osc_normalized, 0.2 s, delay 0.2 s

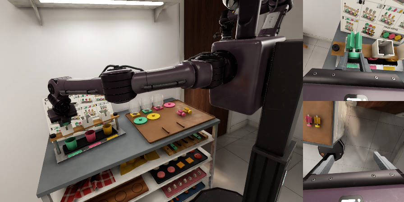R 361 -468 1210, 0 0 -100, 7 -100 0, 110. L 621 629 1004, 64 -2 -77, -4 -100 0, 29. Base. Camera -214 698 1355, 74 -57 -36, -63 -77 -8

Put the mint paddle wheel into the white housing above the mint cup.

[0.000, 0.000, 0.000, 0.000, 0.000, 0.000, -1.00, -0.003, -0.002, -0.028, 0.000, 0.000, 0.000, 0.63, 0.000, 0.000, 0.000]
